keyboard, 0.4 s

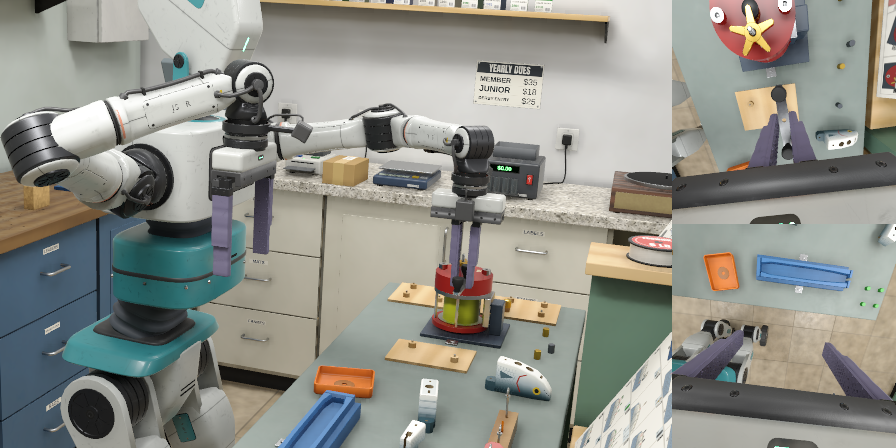R -119 383 1358, 0 100 0, -33 0 -94, 128. L 262 500 1686, 1 100 0, 95 -1 -30, 17. Base. Camera 654, 1 23 97, 100 -5 0

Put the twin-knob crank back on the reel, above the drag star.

L> d13 r42 w81 x9
